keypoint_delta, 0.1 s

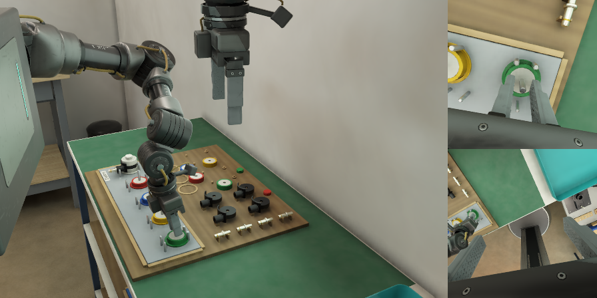R 1 231 673, 0 100 0, 21 0 -98, 110. L -132 659 950, 16 98 8, 45 0 -90, 22. Base. Camera 1539, -1 42 91, 100 1 0

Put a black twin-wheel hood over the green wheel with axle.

R500500500 L499494501 B500500500
